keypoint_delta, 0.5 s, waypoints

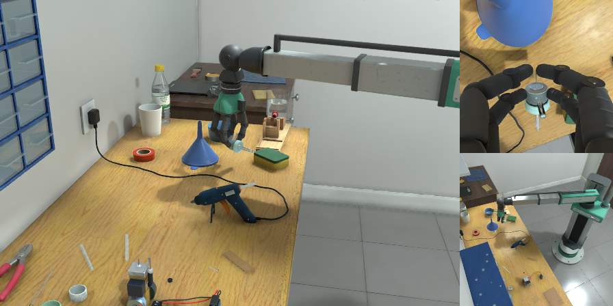R 2 562 1429, -3 100 2, 67 0 74, 2, tips 18 -11 142, 18 8 141, -18 20 146, -18 -20 146. Camera 644, 0 39 92, 100 -1 0

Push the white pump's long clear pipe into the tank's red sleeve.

R500464500497500497503500503t500496501i500504501m500488496r500512496
